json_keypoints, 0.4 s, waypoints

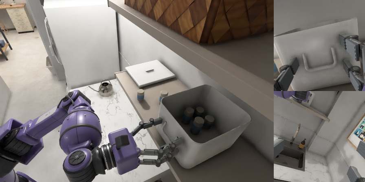R 297 -270 20, 83 55 -8, 55 -78 28, 128. L 728 293 87, 72 69 0, 69 -72 0, 88. Camera 733 18 476, -26 72 -65, 94 35 1
{"right": {"points": [198.0, -336.8, 29.4, 256.6, -212.1, -0.7, 338.3, -328.2, 41.0]}, "left": {"points": [641.9, 209.5, 87.0, 765.8, 253.8, 87.1, 690.9, 331.6, 87.3]}}

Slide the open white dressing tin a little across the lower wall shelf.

{"right": {"points": [198.1, -337.0, 29.3, 256.7, -212.3, -0.8, 338.3, -328.5, 40.8]}, "left": {"points": [642.0, 209.7, 87.1, 755.9, 264.4, 87.1, 701.2, 321.3, 87.3]}}
